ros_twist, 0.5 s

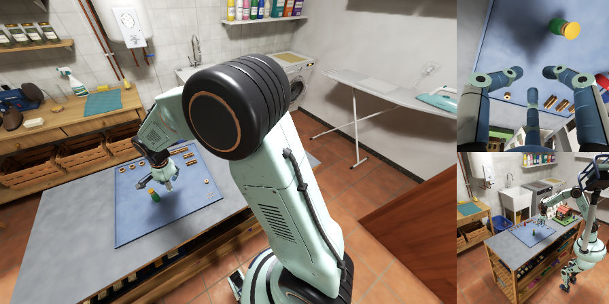R 460 222 134, 11 4 -99, 99 -4 11, 33, tips 0 -24 146, 21 12 146, -21 12 146. Base. Camera 41 171 684, 60 -33 -73, -48 -87 0

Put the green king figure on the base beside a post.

twist: {linear: {x: 0.049, y: 0.152, z: -0.011}, angular: {x: -0.02, y: 0.09, z: 0.00}}
gripper: {position: 0.033}
thumb: {thumb_x: 0.000, thumb_y: 0.000, thumb_z: 0.000}
index: {index_x: 0.000, index_y: 0.000, index_z: 0.000}
middle: {middle_x: 0.000, middle_y: 0.000, middle_z: 0.000}
cmd_vel: {linear: {x: 0.000, y: 0.000}, angular: {z: 0.000}}
